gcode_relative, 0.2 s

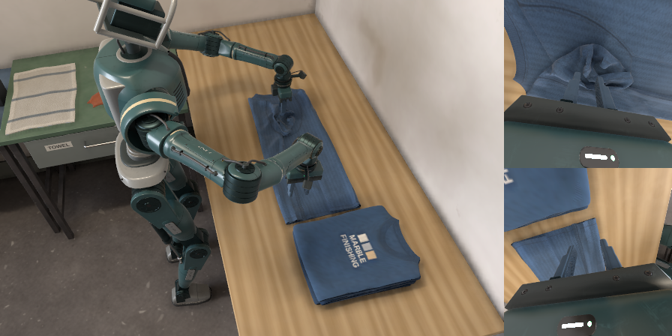R 446 -315 953, -11 -1 -99, -99 1 11, 44. L 532 174 872, 1 1 -100, -4 -100 -1, 28. Base. Camera 129 -1148 2114, 13 64 -76, 97 -23 -3

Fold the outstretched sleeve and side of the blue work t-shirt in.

T2 G91 G1 X-1.6 Y0.5 Z-10.7 A-0.1 B0.2 C2.0 S28.0
